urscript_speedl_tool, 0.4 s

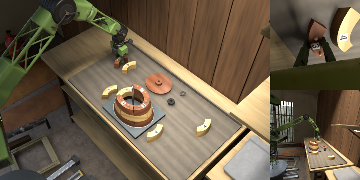R -122 1335 1358, 0 100 0, 67 0 -74, 36. Base. Camera 1372, -2 77 64, 100 2 0

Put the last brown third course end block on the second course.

speedl(in_tool([-0.094, 0.076, -0.139, 0.00, 0.00, 0.00]), a=5)
rq_move(205)
set_base([0.000, 0.000, 0.000])
